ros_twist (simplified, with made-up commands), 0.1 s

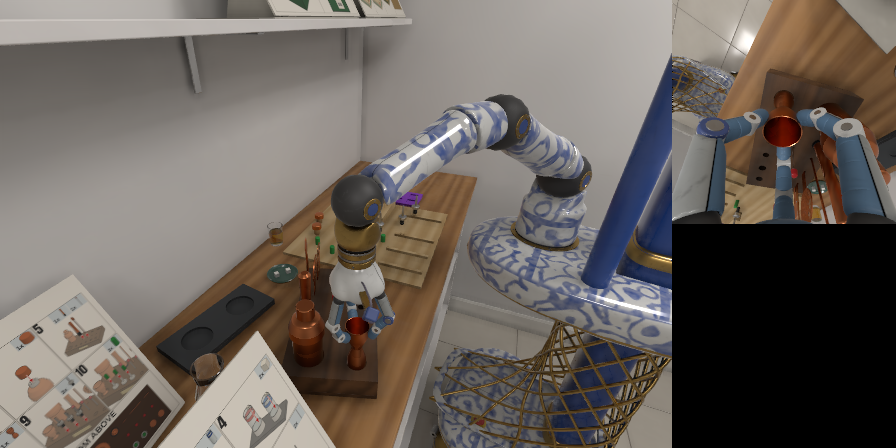R 283 571 140, -1 -1 -100, 97 26 -1, 37, tips 0 -28 146, 22 12 146, -24 13 146. Base. Camera 44 969 616, 50 -71 -49, -82 -57 -1

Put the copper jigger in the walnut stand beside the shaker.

twist: {linear: {x: 0.001, y: 0.003, z: -0.047}, angular: {x: 0.00, y: 0.00, z: 0.00}}
gripper: {position: 0.023}
thumb: {thumb_x: 0.000, thumb_y: 0.000, thumb_z: 0.000}
index: {index_x: 0.000, index_y: 0.000, index_z: 0.000}
middle: {middle_x: 0.000, middle_y: 0.000, middle_z: 0.000}
cmd_vel: {linear: {x: 0.000, y: 0.000}, angular: {z: 0.00}}
